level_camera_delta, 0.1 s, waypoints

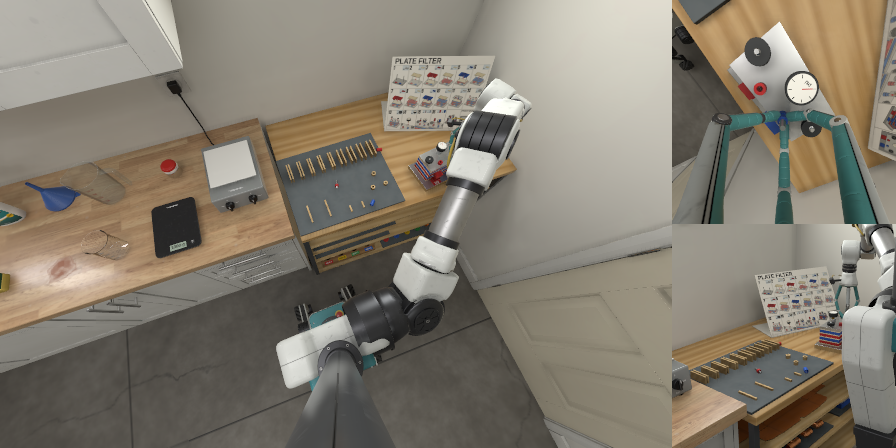R 475 861 635, -1 100 1, 61 -1 79, 9, tips 0 -13 197, 8 5 197, -9 6 197. Base. Camera 979, 0 93 36, 100 0 0

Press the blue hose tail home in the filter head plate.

R500522499500501500515t500523491i473483486m528483486 B500500500
